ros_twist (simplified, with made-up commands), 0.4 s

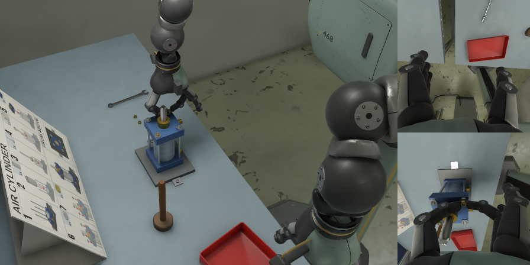R 489 -194 156, 0 1 -100, -100 -5 0, 8, tips 0 -14 129, 23 79 145, 0 12 131, -23 78 145. L 536 401 340, 0 0 -100, 0 -100 0, 126, tips 0 76 145, 23 -74 147, 0 -74 147, -23 -74 147. Base. Camera 866 606 996, -35 -60 -72, -88 47 4

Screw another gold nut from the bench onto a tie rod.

right_twist: {linear: {x: 0.000, y: 0.000, z: 0.000}, angular: {x: 0.00, y: 0.00, z: 0.00}}
right_gripper: {position: 0.000}
right_thumb: {thumb_x: 0.000, thumb_y: 0.005, thumb_z: -0.002}
right_index: {index_x: 0.000, index_y: 0.060, index_z: -0.040}
right_middle: {middle_x: 0.000, middle_y: -0.009, middle_z: -0.004}
right_ring: {ring_x: 0.000, ring_y: 0.058, ring_z: -0.037}
left_twist: {linear: {x: 0.000, y: 0.000, z: 0.000}, angular: {x: 0.00, y: 0.00, z: 0.00}}
left_gripper: {position: 0.126}
left_thumb: {thumb_x: 0.000, thumb_y: 0.000, thumb_z: 0.000}
left_index: {index_x: 0.000, index_y: 0.000, index_z: 0.000}
left_middle: {middle_x: 0.000, middle_y: 0.000, middle_z: 0.000}
left_ring: {ring_x: 0.000, ring_y: 0.000, ring_z: 0.000}
cmd_vel: {linear: {x: 0.000, y: 0.000}, angular: {z: 0.000}}
